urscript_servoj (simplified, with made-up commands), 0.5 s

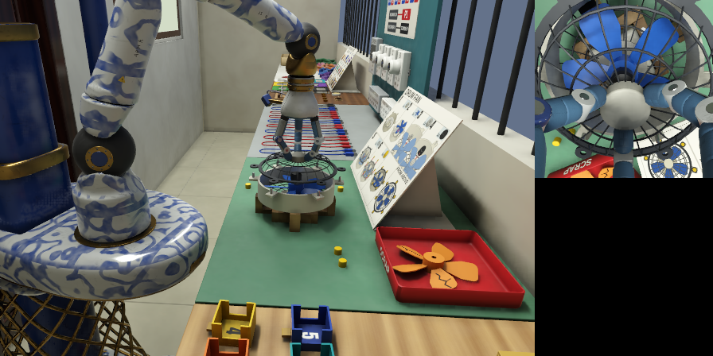R joints -31 14 15 105 -4 61 1, 358 293 956, 0 0 -100, 67 74 0, 34, tips 0 -24 146, 23 13 146, -22 12 146. Torso joints 454. Base. Camera 613 -569 1256, -33 87 -38, 93 36 1
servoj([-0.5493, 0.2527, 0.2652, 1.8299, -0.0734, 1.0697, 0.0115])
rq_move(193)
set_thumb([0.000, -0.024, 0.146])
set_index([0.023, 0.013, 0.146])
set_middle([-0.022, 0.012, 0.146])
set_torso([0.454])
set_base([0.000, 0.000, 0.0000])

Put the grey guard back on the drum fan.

servoj([-0.5417, 0.2587, 0.2613, 1.8523, -0.0607, 1.0456, 0.0175])
rq_move(220)
set_thumb([0.000, -0.009, 0.140])
set_index([0.002, 0.002, 0.136])
set_middle([-0.002, 0.001, 0.136])
